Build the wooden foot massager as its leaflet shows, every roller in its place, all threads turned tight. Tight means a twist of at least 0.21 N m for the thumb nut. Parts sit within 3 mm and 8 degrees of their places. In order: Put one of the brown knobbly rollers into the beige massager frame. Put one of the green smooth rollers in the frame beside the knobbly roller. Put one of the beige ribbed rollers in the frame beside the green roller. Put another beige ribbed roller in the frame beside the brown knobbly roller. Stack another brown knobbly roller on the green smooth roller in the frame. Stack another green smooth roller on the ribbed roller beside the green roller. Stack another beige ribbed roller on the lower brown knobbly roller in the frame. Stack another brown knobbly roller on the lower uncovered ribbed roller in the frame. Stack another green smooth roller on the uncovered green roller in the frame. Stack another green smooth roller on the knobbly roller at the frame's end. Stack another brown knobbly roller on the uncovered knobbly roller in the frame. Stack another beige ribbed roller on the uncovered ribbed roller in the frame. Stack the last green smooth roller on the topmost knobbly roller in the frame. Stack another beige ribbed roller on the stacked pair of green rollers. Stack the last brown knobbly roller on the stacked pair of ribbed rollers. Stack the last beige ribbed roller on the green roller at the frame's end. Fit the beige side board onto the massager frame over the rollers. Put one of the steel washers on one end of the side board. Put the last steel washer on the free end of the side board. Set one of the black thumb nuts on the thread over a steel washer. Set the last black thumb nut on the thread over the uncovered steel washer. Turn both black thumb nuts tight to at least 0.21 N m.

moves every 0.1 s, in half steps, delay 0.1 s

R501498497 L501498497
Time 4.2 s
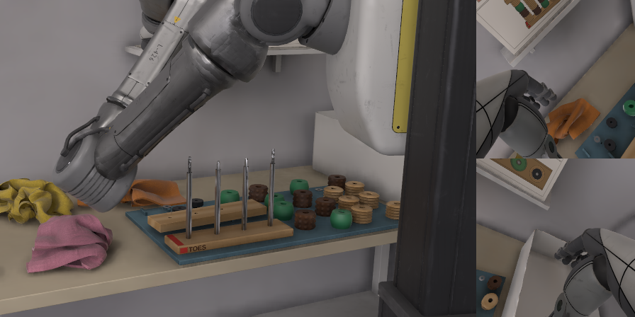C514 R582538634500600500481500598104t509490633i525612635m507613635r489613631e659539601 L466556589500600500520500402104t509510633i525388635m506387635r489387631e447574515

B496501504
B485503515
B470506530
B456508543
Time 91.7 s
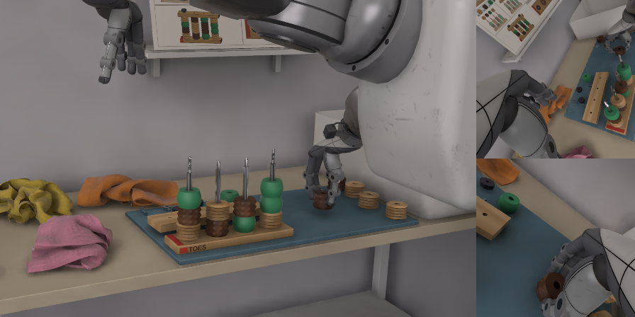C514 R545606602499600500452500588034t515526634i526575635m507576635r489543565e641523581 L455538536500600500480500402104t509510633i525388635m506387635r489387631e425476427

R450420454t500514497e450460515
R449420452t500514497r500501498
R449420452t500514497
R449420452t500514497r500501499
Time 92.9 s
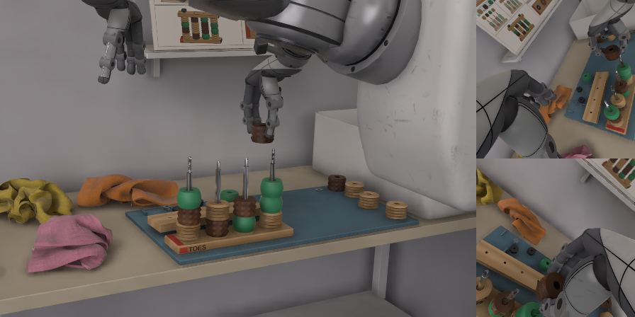C514 R510567570500600500452500588034t514526634i526575635m506576635r489547560e604504584 L454538536500600500480500402104t509510633i525388635m506387635r489387631e425476427

R485518480t499514497
Rt499514497
Rt499514497
Rt499514497
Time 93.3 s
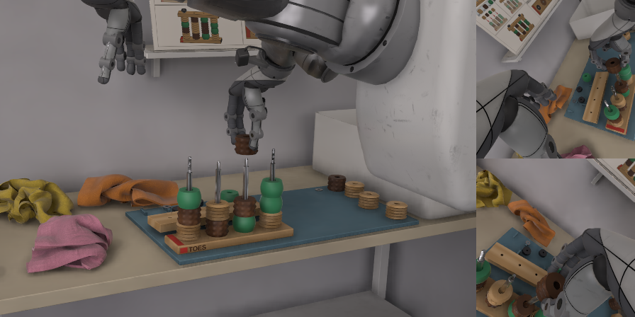C514 R504571565500600500452500588034t514526634i526575635m506576635r489547560e597508582 L454538536500600500480500402104t509510633i525388635m506387635r489387631e425476427

R502502499t499514497
R502516499t499514497
R503532497t499514497
R503534497t499514497
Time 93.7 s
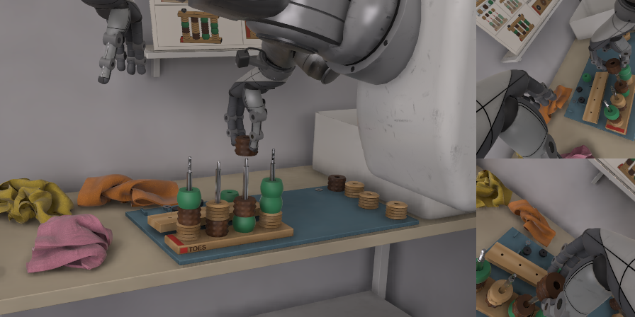C514 R504572565500600500452500588034t514526634i526575635m506576635r489547560e597509582 L454538536500600500480500402104t509510633i525388635m506387635r489387631e425476427

R504530498t498514497e497520497
R504544500t498514497e498526496
R504560500t498514497e498538494
R502566499t498514497e497546493
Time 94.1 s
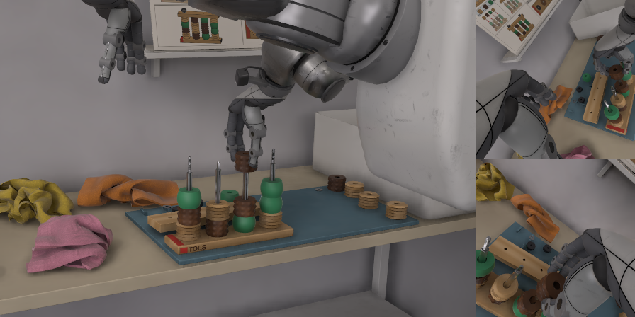C514 R505581565500600500452500588034t514526634i526575635m506576635r489547560e596514581 L454538536500600500480500402104t509510633i525388635m506387635r489387631e425476427

R502560499t498514497e494542492
R504536498t498514497e498526494
R504512498t498514497e499508498
Rt498514497
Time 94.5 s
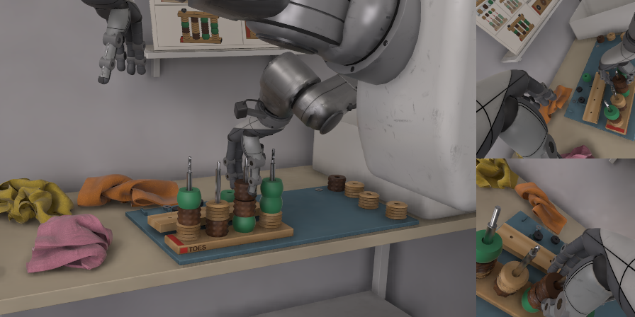C514 R505593565500600500452500588034t514525634i525575635m506576635r489547560e596522580 L454538536500600500480500402104t509510633i525388635m506387635r489387631e425476427

Rt498514497
Rt498511498i500495499m500495499
Rt499504500i500498500m500498500
R503494501t500499500i500501500m500501500
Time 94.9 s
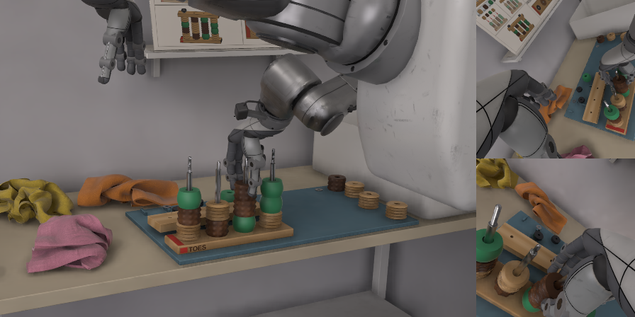C514 R505593565500600500452500588034t514525634i526575635m506576635r489547560e596521580 L454538536500600500480500402104t509510633i525388635m506387635r489387631e425476427

R508460503500504500500
R517424510500510500500i500501500
R540410529500518500500t500500499i500501500m500501500e530442515
R563420547500524500500t500498500i499503500m500503500e551442518
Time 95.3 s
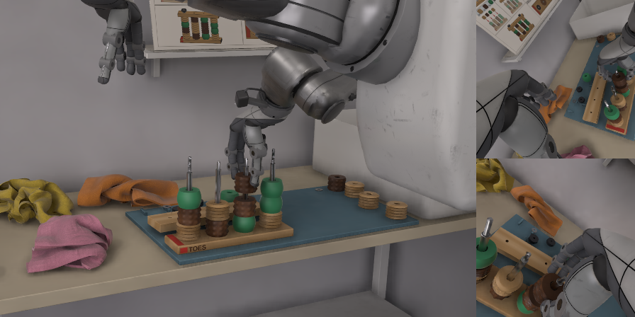C514 R506585566500600500455500589038t514523634i526577635m506577635r489547560e597517581 L454538536500600500480500402104t509510633i525388635m506387635r489387631e425476427

R580444562500526500500t499494500i500507500m500507500r500498504
R589472567499528498500t499493500i500508500m500507500r500499505
R593494571499528498500m500505500r500499506
R595510571500528500500r500499506e580496503
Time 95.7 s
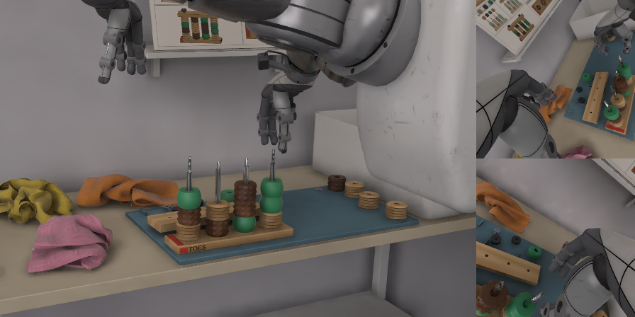C514 R521573578499600500472500596049t513519634i526583635m506584635r489546563e611509584 L455538536500600500480500402104t509510633i525388635m506387635r489387631e425477427

R595516571502528499500i500501500e578498500
R595516571502528499500r500498504e576500496
R595516571499528498500e573502493
R593518571500528500500e568500491
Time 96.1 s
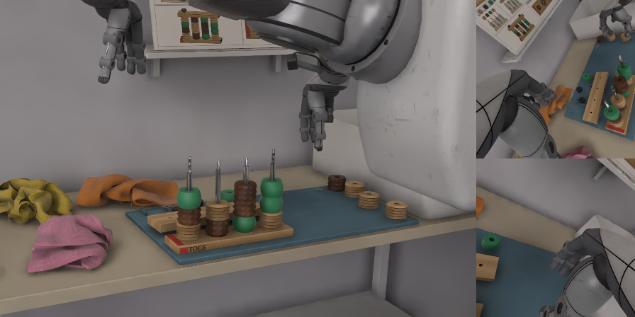C514 R540576593499600500492500600053t513516634i526586635m506586635r489544570e629509585 L454538536500600500480500402104t509510633i525388635m506387635r489387631e425476427

R593516571502528499500e563500489
R593518571502528499500e560496488
R590522568500528500500
R585534562500528500500
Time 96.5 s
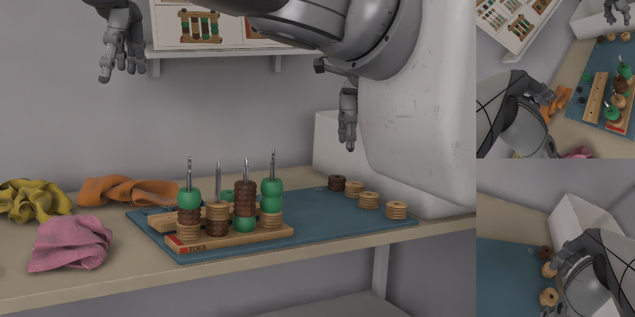C514 R559580608499600500512500599053t513516634i526586635m506586635r489543571e643508582 L455538536500600500480500402104t509510633i525388635m506387635r489387631e425476427

R557562541502528499500
R529594518502526499500e483556501
R508598503502520499500e468560502
R500580500502514499500
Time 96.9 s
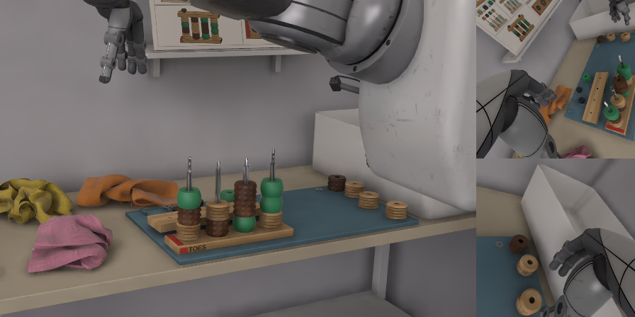C514 R571593617499600500531500595053t513516634i526586635m506586635r489543571e648514581 L455538536500600500480500402104t509510633i525388635m506387635r489387631e425476427

R499544498
R502516495500502500500
R501498497
hold
